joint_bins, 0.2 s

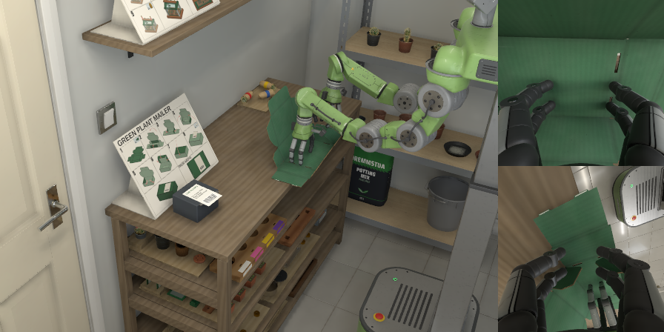R joints 3 2 54 55 141 138 -29, 559 -166 70, 6 21 -97, -93 37 2, 45, tips 18 -30 147, 18 31 147, -18 32 147, -18 -32 147. L joints -17 20 32 51 134 129 61, 575 44 17, 0 -1 -100, 0 100 -1, 84, tips 19 50 147, 18 -50 147, -18 -50 147, -18 50 147. Torso joints 741. Base. Camera -120 1999 1306, 36 -76 -55, -90 -44 2

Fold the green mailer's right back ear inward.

118 126 131 141 104 142 194 44 128 136 125 128 116 123 128 116 123 128 140 123 128 128 128 128 128 128 128 190 128 128 128 128 128 128 128 128 128 128 128 128 128 128 128 128
